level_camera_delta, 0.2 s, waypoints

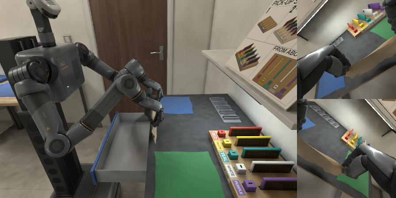R 8 430 627, 0 100 1, 100 0 -5, 0, tips 17 33 123, 24 48 124, 6 49 125, -13 48 121. L 14 429 822, 0 100 0, -100 0 5, 0, tips 15 -45 121, 24 -54 125, 6 -58 123, -13 -50 121. Base. Camera 1379, -2 45 89, 100 5 0

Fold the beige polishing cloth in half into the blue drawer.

R482508489500500500500t504533485i498480490m500489494r500500500 L483508490501500501500t506475487i498521490m500505497r500500500 B500500500
